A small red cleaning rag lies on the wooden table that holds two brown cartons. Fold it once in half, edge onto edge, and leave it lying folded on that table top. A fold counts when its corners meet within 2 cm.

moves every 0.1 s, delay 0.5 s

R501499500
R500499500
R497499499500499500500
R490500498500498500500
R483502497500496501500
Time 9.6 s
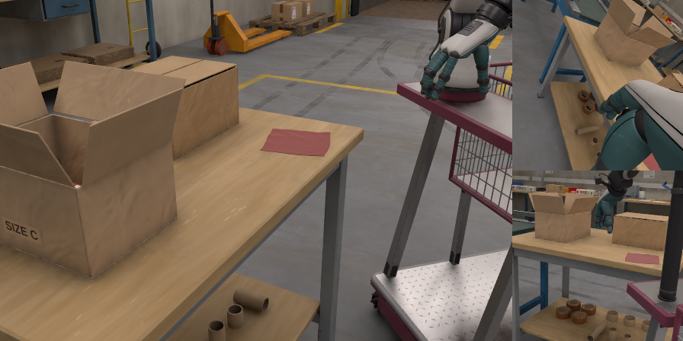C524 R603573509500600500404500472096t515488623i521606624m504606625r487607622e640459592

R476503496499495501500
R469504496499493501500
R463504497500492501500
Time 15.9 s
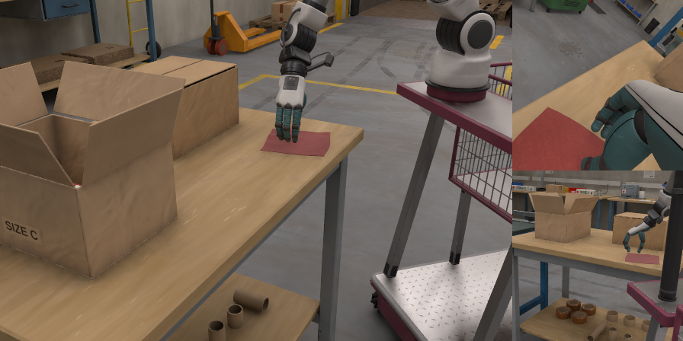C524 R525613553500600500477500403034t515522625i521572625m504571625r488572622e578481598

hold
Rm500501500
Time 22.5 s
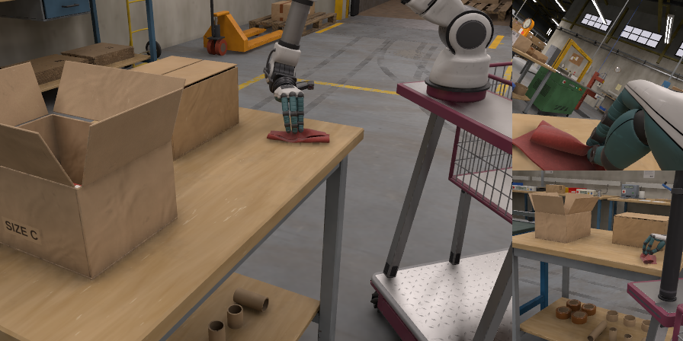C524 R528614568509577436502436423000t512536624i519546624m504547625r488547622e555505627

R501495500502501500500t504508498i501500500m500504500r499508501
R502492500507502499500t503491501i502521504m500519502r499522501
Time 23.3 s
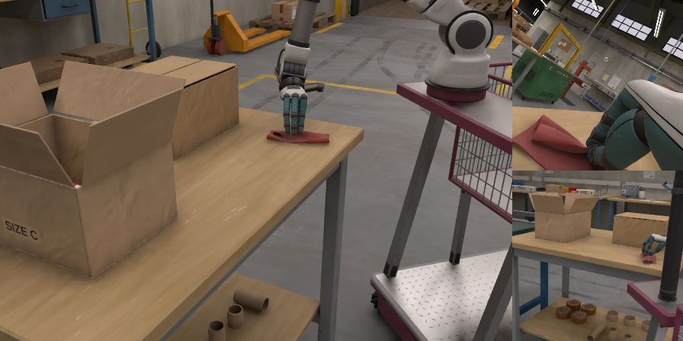C524 R528615568498580439497439421000t513535624i520549625m503553626r487555623e557501627

R501491498519504497500m500501500
R502492497519504497500
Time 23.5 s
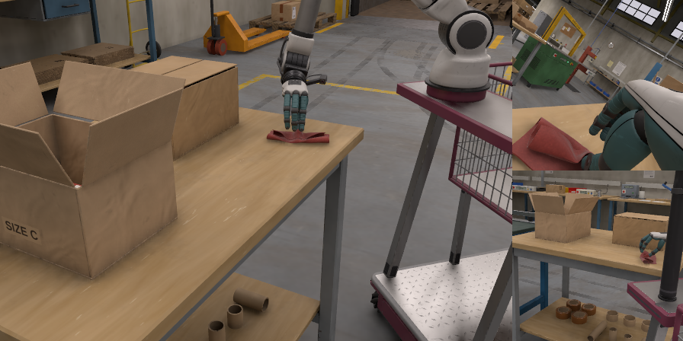C524 R528613568497586449494449414038t515519625i521572627m504572626r486576623e562494623

R501494497519504497500
R501496497517505497500
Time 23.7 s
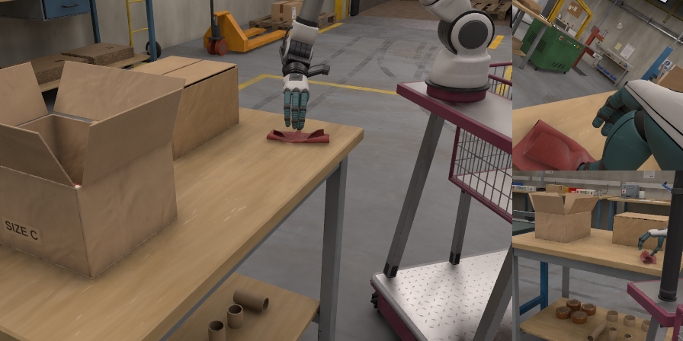C524 R528611568496592461490461408050t515513624i521580626m504576626r488578622e568487618

R501498498514505497500
R501498499509503499500
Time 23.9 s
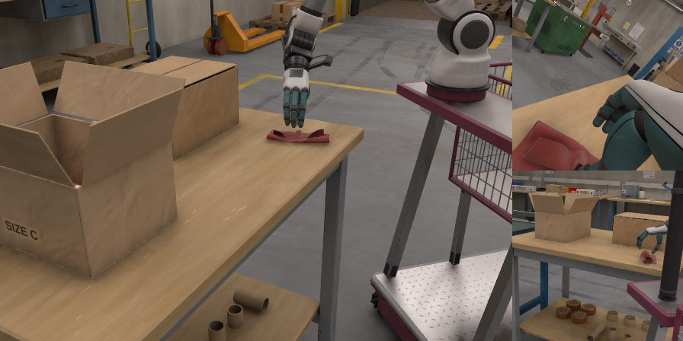C524 R528609569497597475486474404053t515513625i521580625m504580625r488581621e574482613

hold
hold
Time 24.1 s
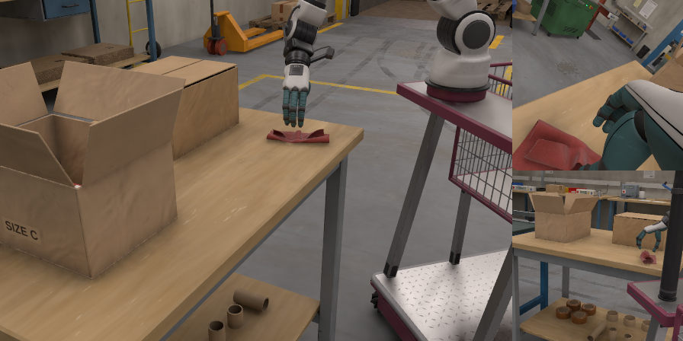C524 R529608569499599488483488402053t515513625i521580625m504580625r488581621e579478609

hold
R501499499499493499500t500494500i500506500m500506500r500506500
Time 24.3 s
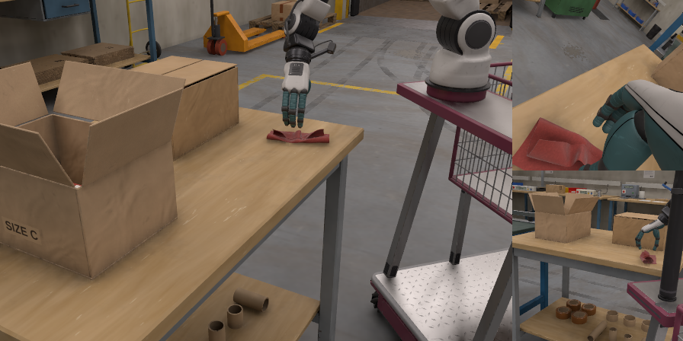C524 R529608569501600501479501402053t515513625i521580625m504580625r488581621e583476604

R501500498499486499500t500485500i500516500m500516500r500515500
R500500499499482499500
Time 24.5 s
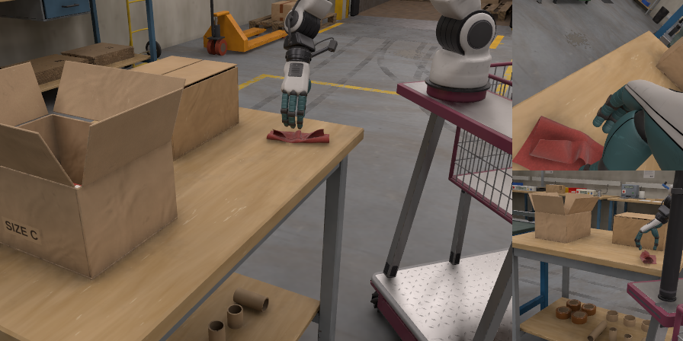C524 R529607569502600508477508403053t515513625i521580625m504580625r488581621e585476601

R500499499499481499500
R501500499499481499500
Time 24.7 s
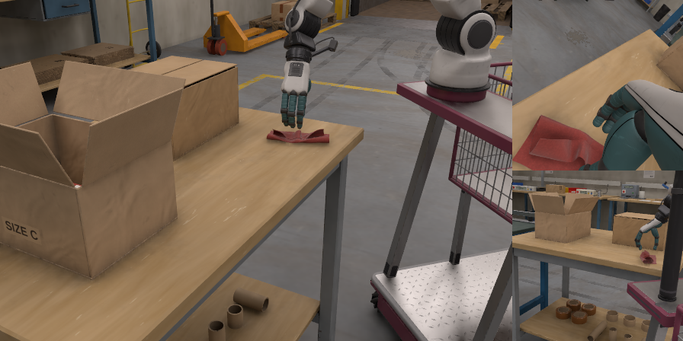C524 R529607569502600509477509403053t515513625i521580625m504580625r488581621e585475601

R501500498499481499500
R501500498498482499500
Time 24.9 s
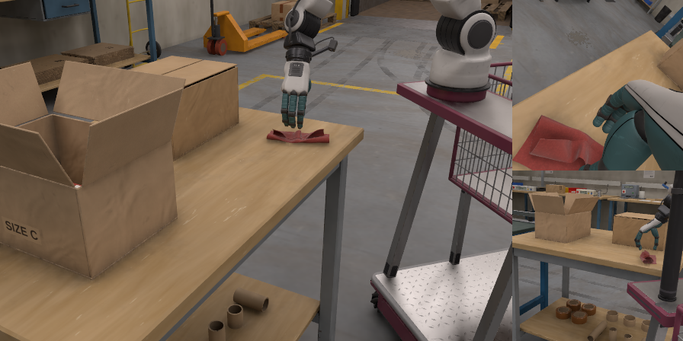C524 R529607569502600508480508402054t515512625i521581625m504581626r488582621e584476601

R500499498498481499500
R500499498499481499500
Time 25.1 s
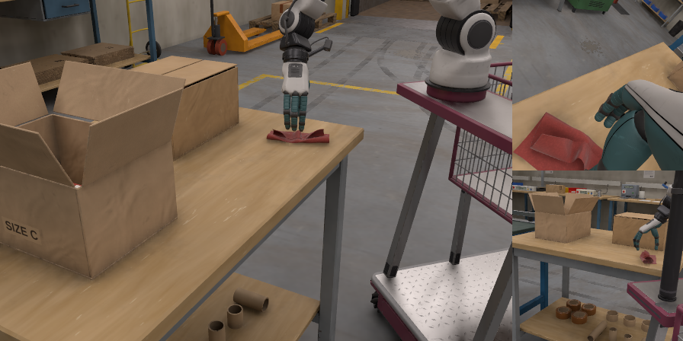C524 R529608568502600508493508401077t515501625i521594626m504593626r488594622e582477601

R500500498499481499500
R501500498499481499500
